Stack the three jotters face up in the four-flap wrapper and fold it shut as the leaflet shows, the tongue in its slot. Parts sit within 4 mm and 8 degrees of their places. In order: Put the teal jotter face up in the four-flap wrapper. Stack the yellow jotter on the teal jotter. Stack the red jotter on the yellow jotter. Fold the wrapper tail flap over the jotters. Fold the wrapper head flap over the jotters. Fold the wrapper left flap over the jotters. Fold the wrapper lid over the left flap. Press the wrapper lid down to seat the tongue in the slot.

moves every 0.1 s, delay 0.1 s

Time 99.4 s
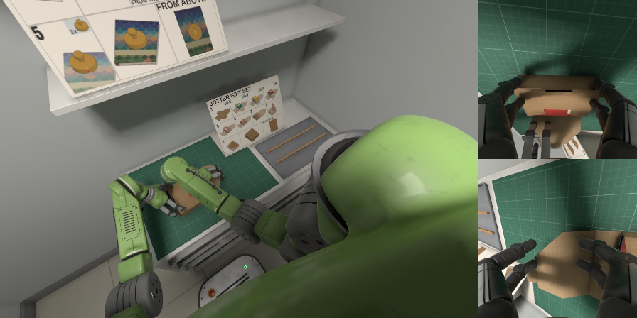C555 R473687345544586526430551449062t518461640i518539640m482539640r482459640e509632286 L429691326530593522441500581111t519564647i518436646m482436646r482564646e441636241

hold
hold
R505496504498500502500r500518496
R511492510497500504500
R511494515494499510500r500514497
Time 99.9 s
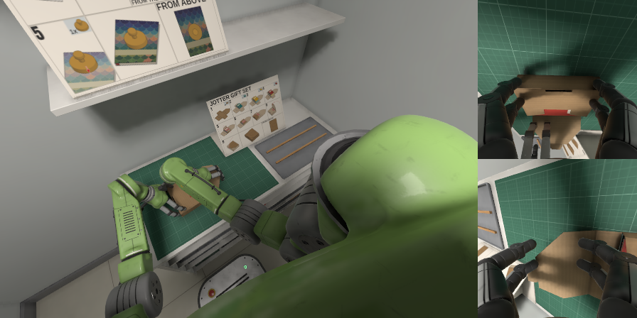C555 R474686346543586526430550449062t518461640i518539640m482539640r482464639e510631286 L429691326530593523441500581111t519564647i518436646m482436646r482564647e441636241

R509497519490499516500r500499501
R509500520489499519500r500488503
R509502520489499520500r500486503 Lr500499500
R509508517488499519500
R508515512488499518500
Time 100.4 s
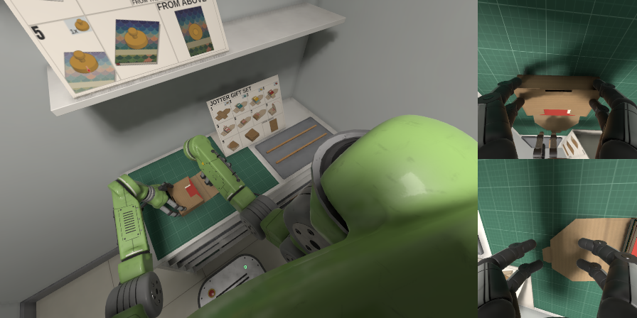C555 R478685355517598510421519442062t518461640i518539640m482539640r482466639e517633290 L429691326530593523441500581111t519564647i518436646m482436646r482564647e441636241

R506516507491500514500r500498500
R504512503495500509500 Lm500503501
R502507501497500505500r500499500 Lm500503502
R501503500
hold
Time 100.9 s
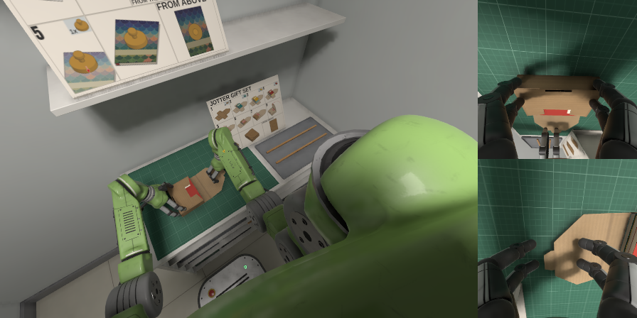C555 R481692359495600496420493441062t518461640i518539640m482539640r482462640e521634294 L429691326530593523441500581111t519564647i518436646m482436646r482564647e441636241

hold
hold
R500505499500500501500 Lm500503501
R500510499499500502500
R500510500498500502500 Lm500503500
